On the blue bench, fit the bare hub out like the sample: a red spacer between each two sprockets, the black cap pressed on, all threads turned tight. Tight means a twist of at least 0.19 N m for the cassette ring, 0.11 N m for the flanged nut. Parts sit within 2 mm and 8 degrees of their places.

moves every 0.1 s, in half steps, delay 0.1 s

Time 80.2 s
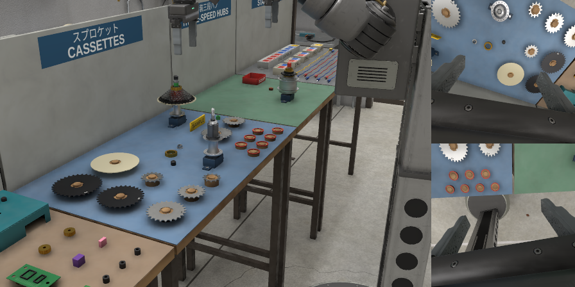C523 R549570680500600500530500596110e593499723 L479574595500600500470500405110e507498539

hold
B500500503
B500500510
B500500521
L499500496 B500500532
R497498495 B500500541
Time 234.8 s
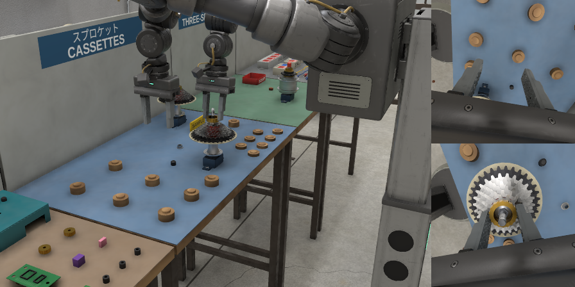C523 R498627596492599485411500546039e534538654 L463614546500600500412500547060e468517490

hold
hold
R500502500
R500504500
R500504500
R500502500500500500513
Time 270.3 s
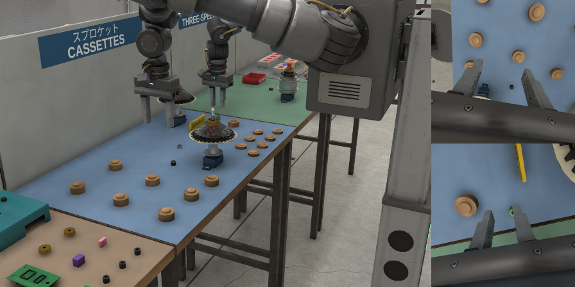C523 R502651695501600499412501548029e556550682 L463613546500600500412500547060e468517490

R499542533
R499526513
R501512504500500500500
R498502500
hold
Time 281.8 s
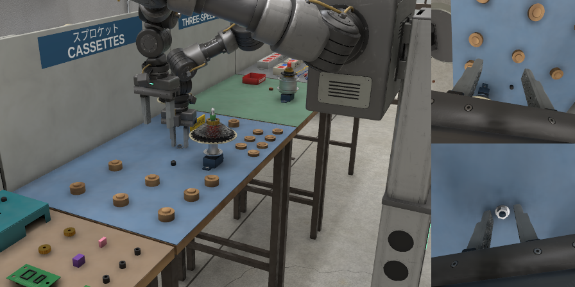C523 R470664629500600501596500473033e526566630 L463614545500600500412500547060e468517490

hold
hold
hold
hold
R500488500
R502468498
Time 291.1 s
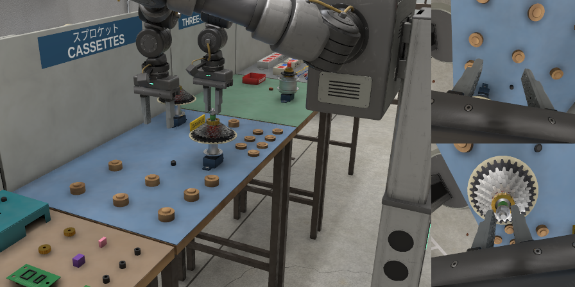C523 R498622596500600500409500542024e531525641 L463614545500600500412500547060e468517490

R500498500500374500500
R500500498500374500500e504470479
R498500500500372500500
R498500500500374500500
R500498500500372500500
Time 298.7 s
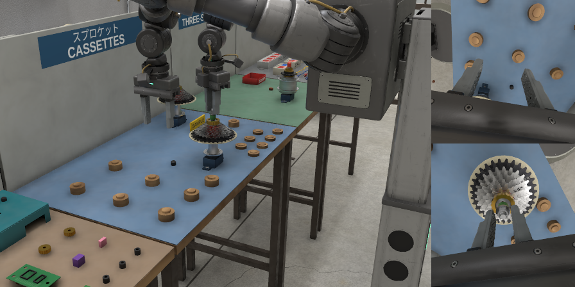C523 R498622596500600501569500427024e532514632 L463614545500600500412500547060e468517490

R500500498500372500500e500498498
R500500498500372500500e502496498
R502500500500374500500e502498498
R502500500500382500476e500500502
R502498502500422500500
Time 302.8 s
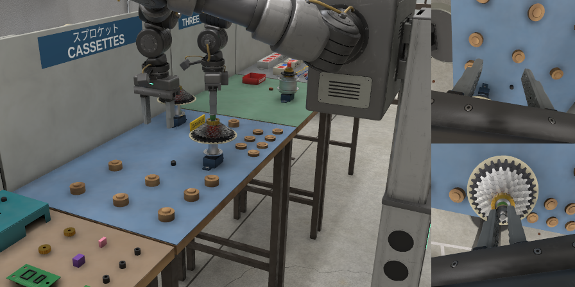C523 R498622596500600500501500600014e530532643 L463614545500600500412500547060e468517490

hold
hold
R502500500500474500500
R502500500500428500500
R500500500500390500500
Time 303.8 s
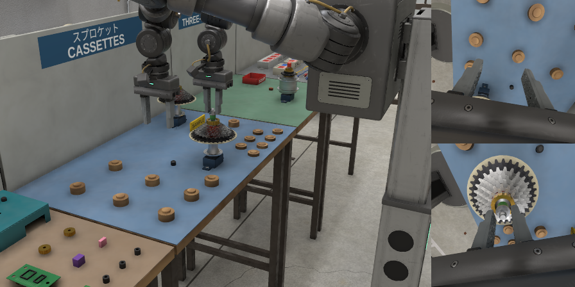C523 R498622596500600500408500539024e531525640 L463614545500600500412500547060e468517490

R498500500500374500500
R498500500500372500500
R500498500500372500500e504472481
R500500500500374500500
R500500500500374500500e505470476
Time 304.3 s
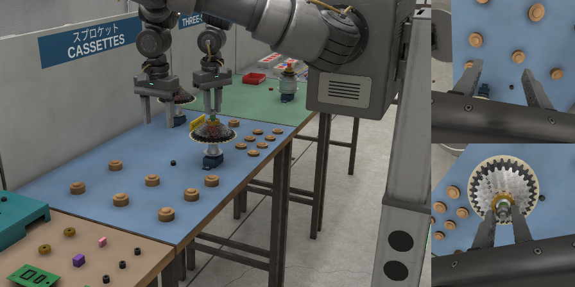C523 R498622596500600500417500445024e531519636 L463614545500600500412500547060e468517490

R500500500500374500500e503482487
R500498498500374500500
R500498498500374500500e500498500
R500500498500374500500
R500502500500374500500e499506506
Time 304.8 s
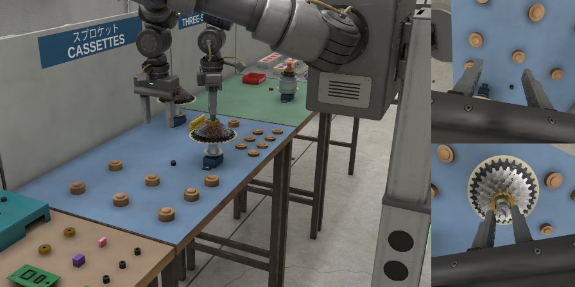C523 R498622596500600501520501402024e532514632 L463613545500600500412500547060e468517490

R500500500500372500500
R502500500500372500500e501502506
R502498500500374500500e500500502
R502500500500374498500e499506506
R502500500500374498500
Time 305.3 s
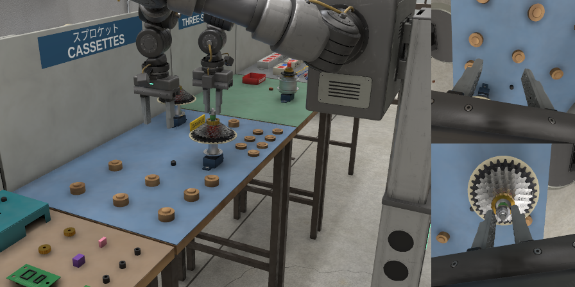C523 R498622596500600500596500473024e532515633 L463614545500600500412500547060e468517490

R502500500500374500500e500500500
R502498500500400500476
R500500500500446500500
R500500500
hold
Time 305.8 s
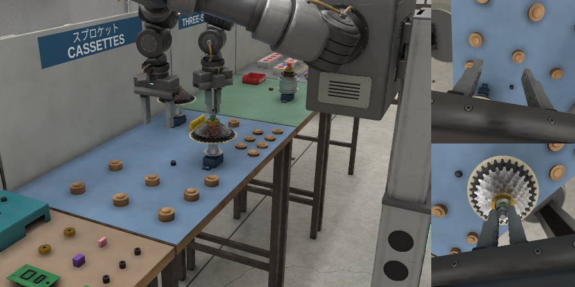C523 R498622596500600500587500549015e532514632 L463613545500600500412500547060e468517490

R500500500500526500500
R500500500500572500500
R498500500500610500500
R498500500500624500500
R498500500500628500500
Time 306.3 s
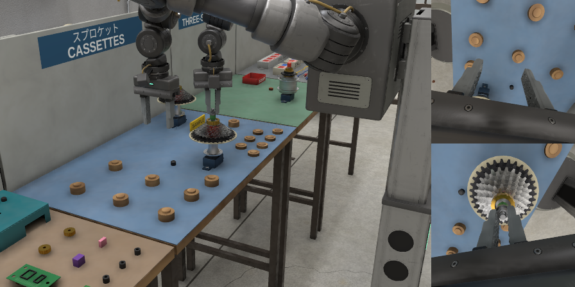C523 R498622595500600500600500499014e532517634 L463614545500600500412500547060e468517490

R498500500500626500500
R500500502500626502500
R500500502500628502500e497526515
R500500502500628500500
R500500502500626500500
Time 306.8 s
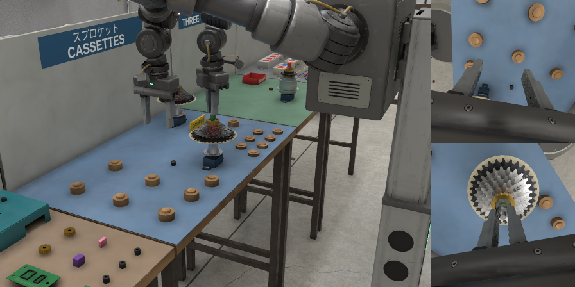C523 R498622596500600500545500411014e531524639 L463614545500600500412500547060e468517490

R500500502500626500500
R500500502500626500500e498524511
R502500502500626500500e501504506
R502500502500628502500e500500502
R502500502500628500500e500500500
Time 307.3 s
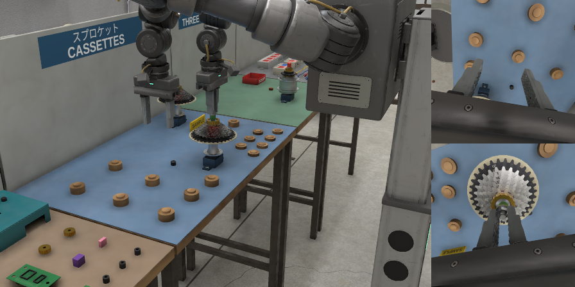C523 R498622596500600500442500419014e530530642 L463614545500600500412500547060e468517490

R502500500500626500500e500500500
R502500500500624500500e500502500
R502500500500626500500e500498500
R502500500500628500500e500500500
R502500500500628500500e499496496
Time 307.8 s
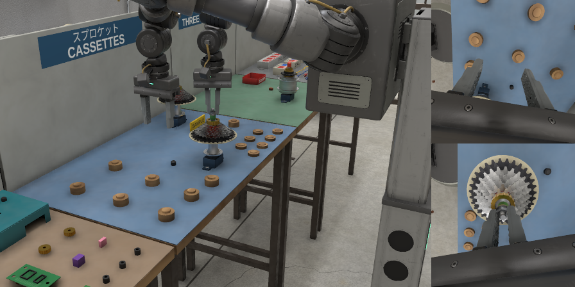C523 R498622596500600500401500514014e530530642 L463613546500600500412500547060e468517490

R502500500500628500500
R502500498500626500500e499498496
R502500498500626500500e500500498
R500500498500626500500
R500500498500602500500
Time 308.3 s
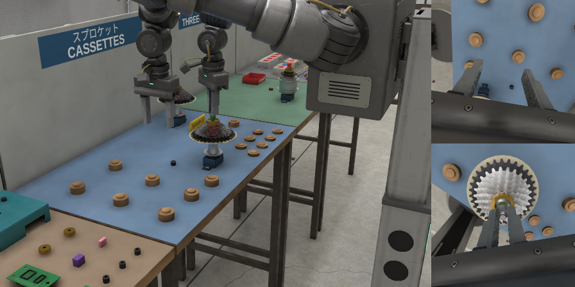C523 R498622596500600500466500594014e530530642 L463614546500600500412500547060e468517490

R500500500500556500500
R500500500
hold
hold
R500500500500500500510
hold
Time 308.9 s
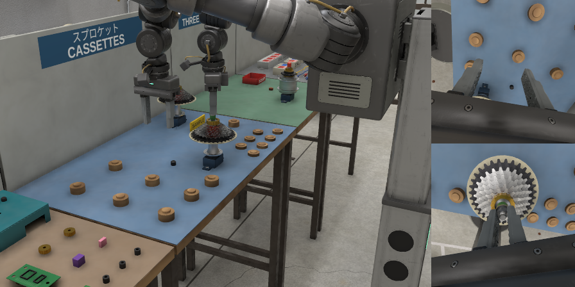C523 R498623596500600500501500600014e530533643 L463614545500600500412500547060e468517490

hold
hold
R500500500500474500500e502488498
R500500500500430500500
R500500500500394500500
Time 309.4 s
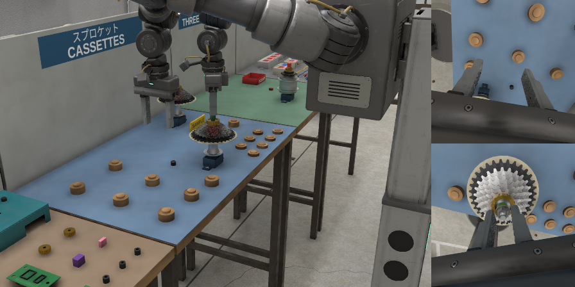C523 R498623596500600500490500599024e530532643 L463614546500600500412500547060e468517490

R502500500500382500500e502476489
R500498502500378500500
R500498502500376500500e504470489
R500500502500378500500
R500500500500378500500e503472485
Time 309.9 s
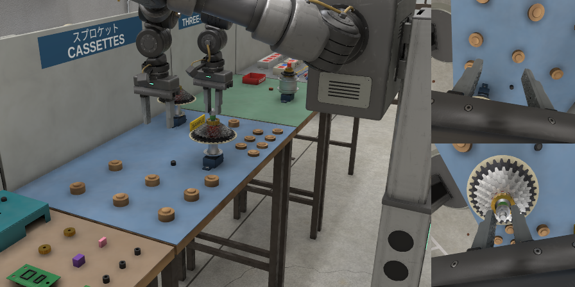C523 R498623596500600500410500543024e531526640 L463614545500600500412500547060e468517490

R498500500500380500500
R498500500500380500500
R498500500500378500500e504472481
R500498498500378500500
R500498498500378500500
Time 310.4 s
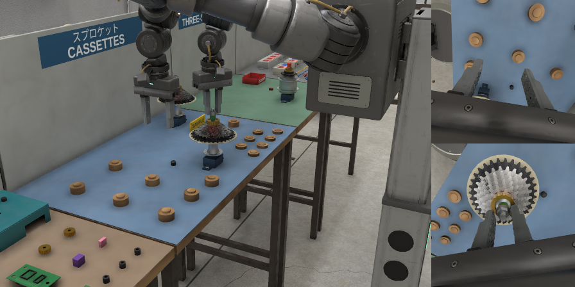C523 R498623596500600500417500444024e531519636 L463614546500600500412500547060e468517490

R500498500500378500500
R500500500500380500500e502488489
R500500500500380500500
R500500498500378500500e500500498
R500500500500378500500e498504502
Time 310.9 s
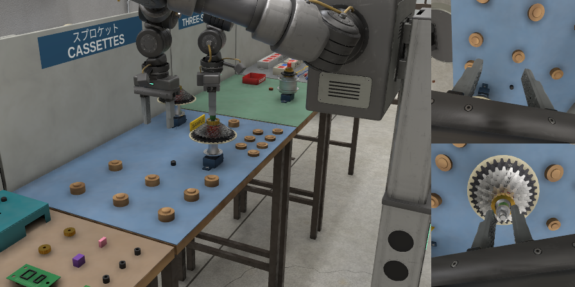C523 R498623596500600500507500400024e532515632 L463614546500600500412500547060e468517490

R502500500500378500500e499506504
R502500500500378500500e500500500
R502500498500402500476e499506504
R500500498500446500500
hold
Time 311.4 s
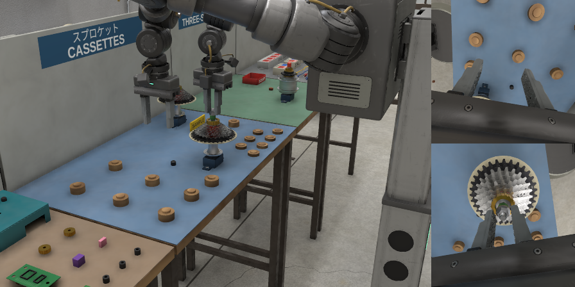C523 R498623595500600500585500447022e532515633 L463614545500600500412500547060e468517490

R500500502
hold
hold
R500500502500526500500
R500500502500570500500
R500500502500604500500
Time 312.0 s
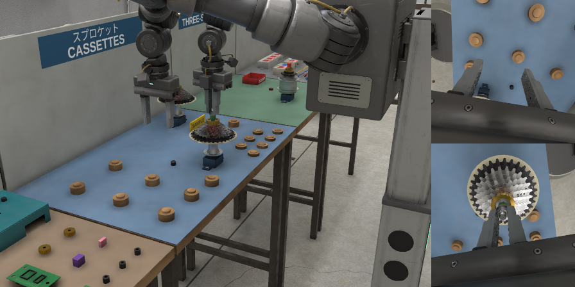C523 R498623595500600500580500440014e532516634 L463614545500600500412500547060e468517490

R500500502500620500500
R500500502500620500500
R500500502500622500500e498524517
R502500502500620500500
R502500502500622500500
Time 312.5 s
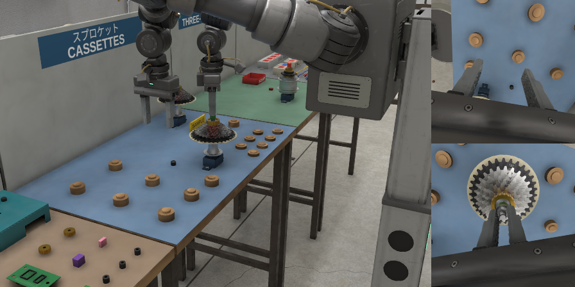C523 R497623596500600500491500400014e531523638 L463614545500600500412500547060e468517490

R502500502500620500500
R502500500498620500500e499524513
R502500500498622500500
R502500500500620500500e500514508
R502500500500620500500e501502504
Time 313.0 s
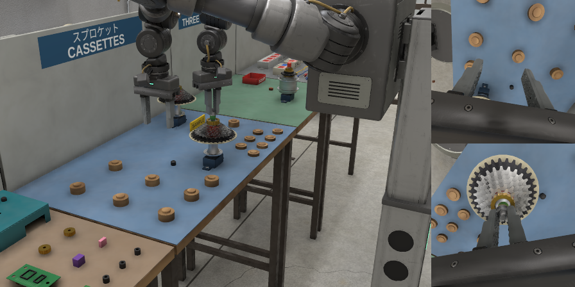C523 R498623596500600500409500458014e530529642 L463614546500600500412500547060e468517490

R502500500500620500500
R502500500500622500500e500498500
R502500498500622500500
R502500498500622500500e499494494
R502500498500622500500e500500498
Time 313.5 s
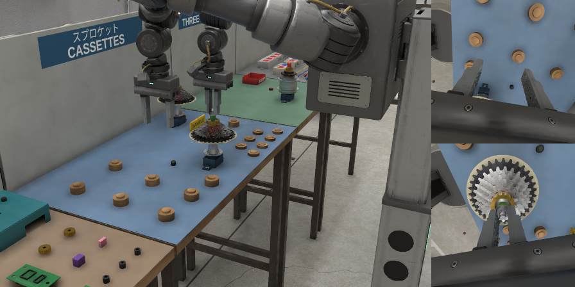C523 R498623596500600500418500557014e530530642 L463613546500600500412500547060e468517490

R500500498500620500500
R500500498500620500500e498512502
R500500498500596500500e502492500
R500500500500554500500
hold
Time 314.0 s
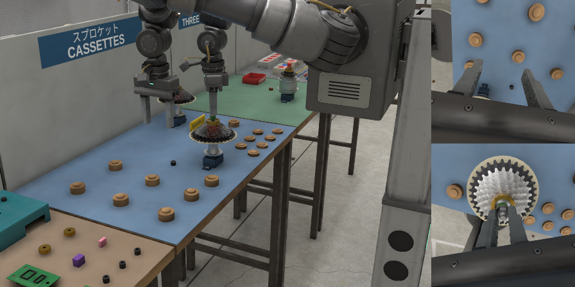C523 R498623596500600500496500600016e530531642 L463614546500600500412500547060e468517490

hold
hold
R500500500500502502520
hold
hold
hold
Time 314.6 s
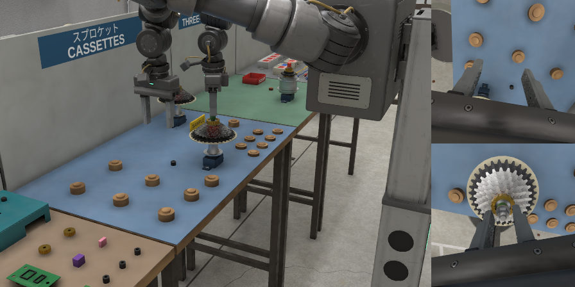C523 R498623596500600500500500600035e530530642 L463614545500600500412500547060e468517490

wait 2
R502490500 L502506508
R502476500 L503516524
R501460504 L503528542500504500500
R504452509 L505538558500514500500
R509450523500494498500 L506544566500524500500
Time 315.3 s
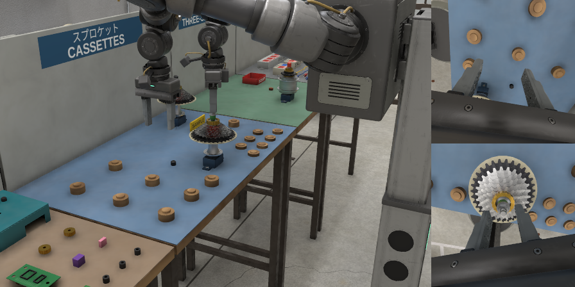C523 R498620596499600501500499600036e531527642 L463616548500600500412500547060e467519495

R515454540500486498500 L507546570500532500500
R520464553500476500500 L507544570500536502468
R523474560500466500500e536468552 L507546568500538502500e507526576
R527482566500460500500e538472553 L507546568500538500500e510526576
R527490568500460500500e539480555 L507548568502538500500e514532575
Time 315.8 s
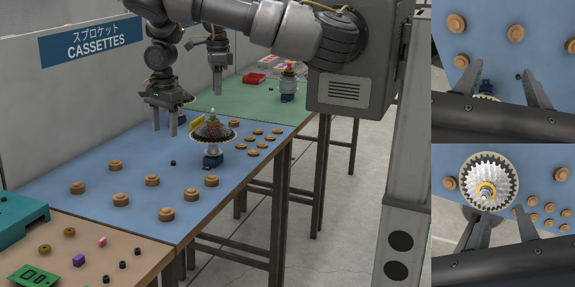C523 R501609604500600500489500599036e538519651 L464627565500600500425500567060e467527513

R525496566500462500524e538490553 L506548566502536500500
R525500566500462498500e538494551 L504548567500536502500
R525502566500460498500e539494549 L504548565500536502500
R525504568500460500500 L506550564500536502500e520554561
R525506568500460500500 L507546558502532500500
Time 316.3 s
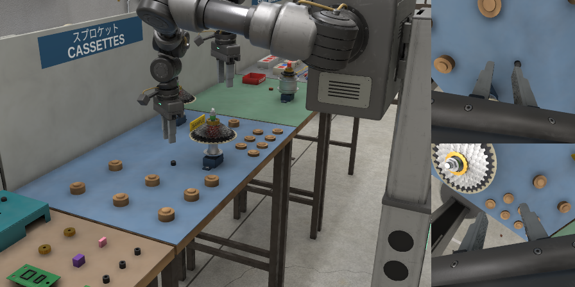C523 R508608623500600500452500588057e548516665 L466640583500600500454500589028e471536532

R525508566500460500500 L507546550500524500500
R524510564502460500500 L502538536500514500500
R527512566502460500500 L502532520500506502500
R527512566502460500500 L499520506e501524504
R525512566500460500500 L500510500
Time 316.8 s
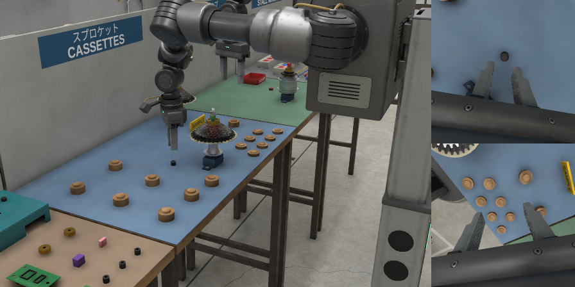C523 R514610639500600500425500566060e558517676 L467651594500600500470501595028e476546544

R523512560500468500500
R520514555500478500500e535502527
R518512543
R511508532500496500500
R506504517
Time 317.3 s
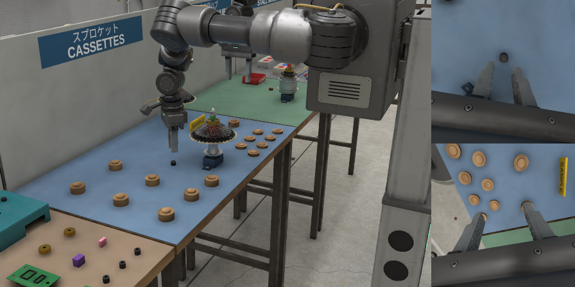C523 R520613654500600500412500547060e567518684 L467652595500600500470500595028e476548543

hold
hold
R500498500
hold
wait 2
L500532502
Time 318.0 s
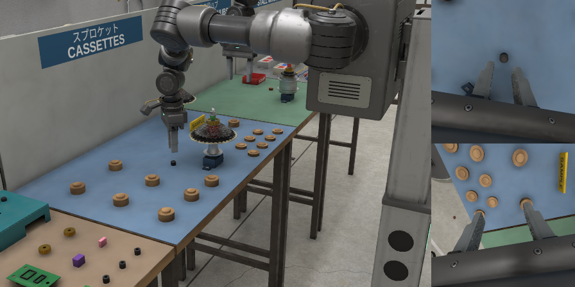C523 R521613656500600500411500547060e569519685 L467652595500600500470500595028e476548543

L498560502
L500564502e507562505
L498542500e503546497
L500524498
L500512498
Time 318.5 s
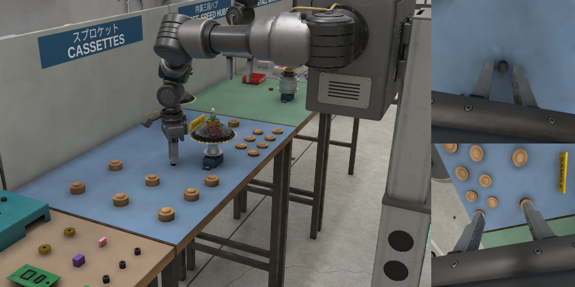C523 R521614656500600500411500547060e569519685 L467662595500600500470500595028e477558545

hold
hold
L500500500500500500472
hold
L500500500
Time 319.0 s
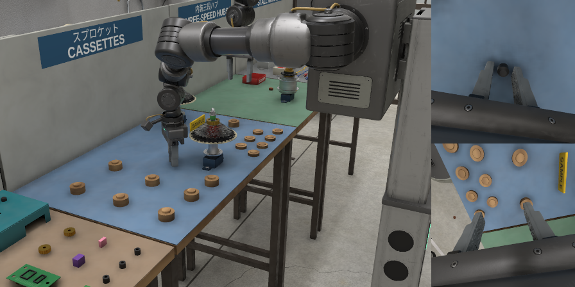C523 R521613656500600500411500547060e569519685 L467664595500600500470500595028e477560545

hold
R502500500
hold
L500494500
L502466500
L502432500
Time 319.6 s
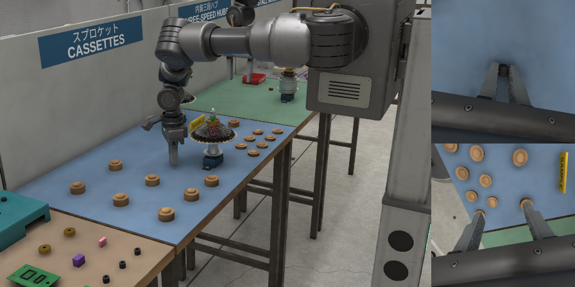C523 R521614656500600500411500547060e569519685 L467664595500600500470500595016e477559545

L506404499
L514394499500500498500
L520390500
L525390501e499418484
L529390502e506416490
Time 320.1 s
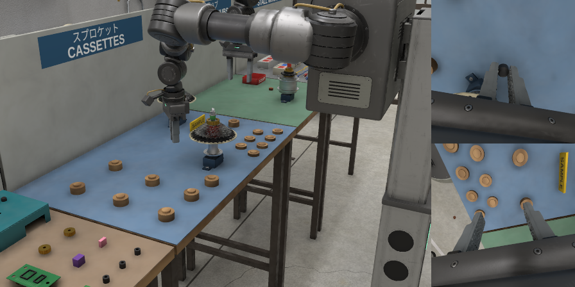C523 R521614656500600500411500547060e569519685 L469642595500600500470500595016e474544540

L533392501
L537394502
L541398501
L548400502e519428492
L551404501e530416496
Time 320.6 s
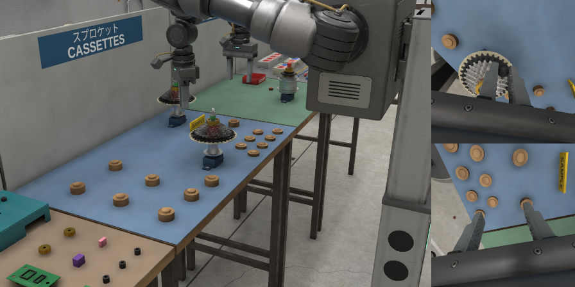C523 R521614656500600500411500547060e569519685 L478615595500600500470500595016e476525537

L562410503e534418499
L572426503e531438501
L570482501e514484509
L557544500e500526520
L535580501
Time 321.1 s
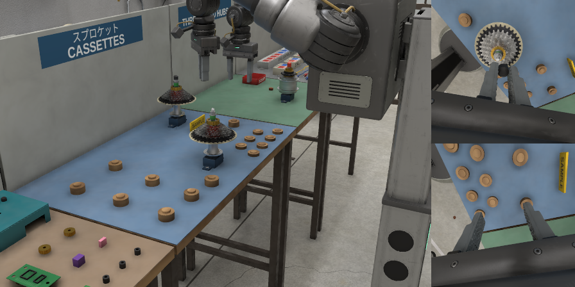C523 R521613656500600500411500547060e569519685 L493597596499600500470500595016e483509537

L515580501
L504564501
L502542502
L502520500
hold
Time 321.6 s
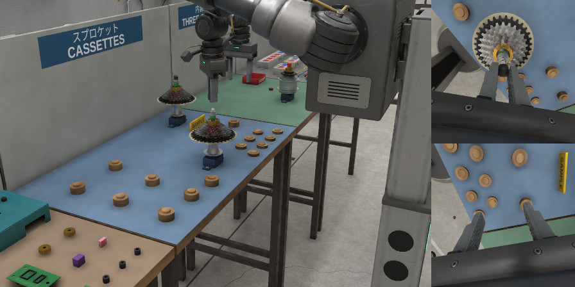C523 R521614656500600500411500547060e569519685 L498613596500600500470500595016e481520542

hold
hold
L500510500
L500520498
L500520498
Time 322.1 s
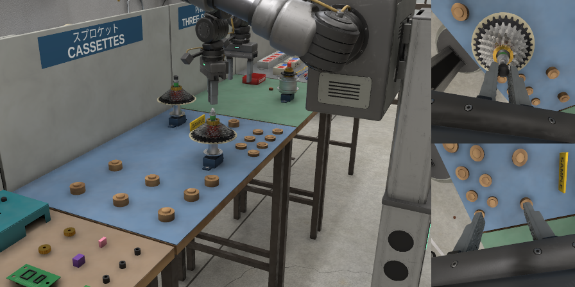C523 R521614656500600500411500547060e569519685 L498615596500600500470500595016e480521542

L500512500
L500508500
L500508500
hold
hold
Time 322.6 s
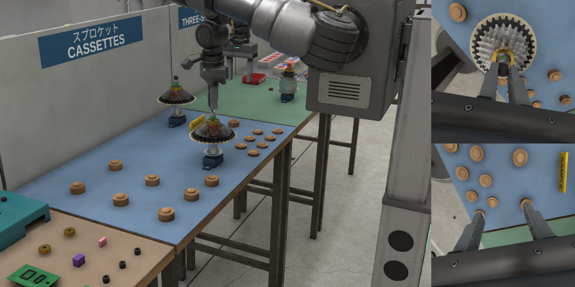C523 R521614656500600500411500547060e569519685 L498618596500600500470500595016e480524543

hold
L502504500
L502508500500500500512
hold
hold
hold
